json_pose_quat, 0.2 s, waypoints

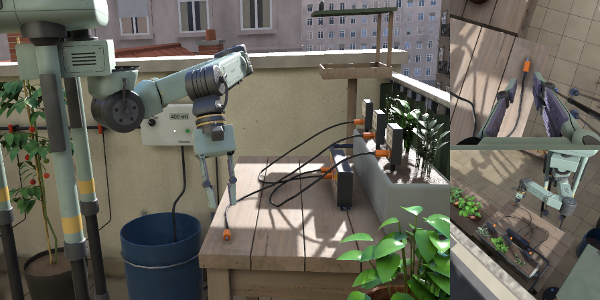R 443 -310 70, 5 -35 -93, -100 0 -5, 30. Base. Camera 315 -1188 401, 15 96 -25, 99 -17 -4
{"arm": {"position": [0.443, -0.310, 0.070], "rotation": [0.108, 0.693, -0.698, 0.146], "gripper": 0.030}, "base": [0.000, 0.000, 0.000]}

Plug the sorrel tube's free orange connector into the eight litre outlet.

{"arm": {"position": [0.443, -0.323, 0.059], "rotation": [0.079, 0.675, -0.727, 0.101], "gripper": 0.029}}
